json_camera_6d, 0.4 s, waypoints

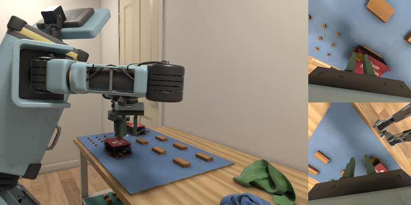R -95 120 861, -1 99 11, -100 0 -1, 28. L -174 160 1080, 0 99 11, 77 7 -63, 20. Base. Camera 358, 1 -99 -11
{"right": {"position": [-0.095, 0.120, 0.861], "rotation": [0.014, 0.111, -0.994, -1.000, -0.005, -0.015], "gripper": 0.028}, "left": {"position": [-0.174, 0.160, 1.080], "rotation": [0.635, -0.087, 0.768, 0.773, 0.075, -0.631], "gripper": 0.020}, "base": [0.000, 0.000, 0.000]}

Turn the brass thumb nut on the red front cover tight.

{"right": {"position": [-0.095, 0.120, 0.861], "rotation": [0.014, 0.111, -0.994, -1.000, -0.005, -0.015], "gripper": 0.028}, "left": {"position": [-0.174, 0.159, 1.080], "rotation": [0.824, -0.063, 0.564, 0.567, 0.094, -0.818], "gripper": 0.000}, "base": [0.000, 0.000, 0.000]}
